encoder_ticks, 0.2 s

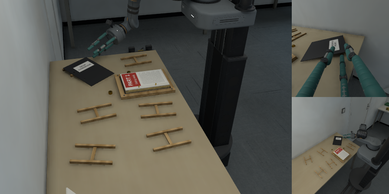R joints -14 79 101 66 54 88 -49, 609 -144 54, 82 49 -30, 57 -59 57, 40. Torso joints 872. Base. Camera 686 1379 814, -19 -79 -58, -97 24 0
1890,2942,3193,2804,2666,3054,1487,40,872,0,0,2048

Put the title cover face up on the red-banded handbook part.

1911,2911,3232,2763,2674,3066,1485,40,872,0,0,2048
